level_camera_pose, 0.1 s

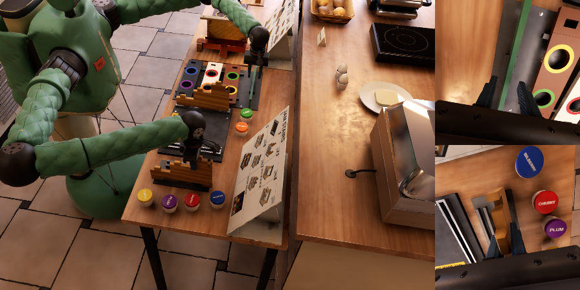R -64 1030 811, 0 100 0, -17 0 -99, 12. L 198 1064 1386, 0 100 0, -98 0 17, 38. Base. Camera 1150, 2 75 66, 100 -2 0
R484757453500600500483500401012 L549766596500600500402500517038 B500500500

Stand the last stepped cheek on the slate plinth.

R484757453500600500483500402000
